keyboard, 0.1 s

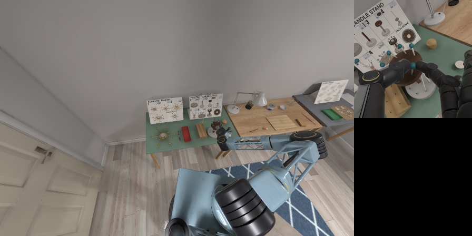R 448 1009 649, 25 44 86, 80 40 -44, 8, tips 0 -17 175, 30 105 172, 0 14 177, -30 102 174. Base. Camera 2011, 0 79 61, 100 0 0

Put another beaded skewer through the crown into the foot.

> a1 f2 x8
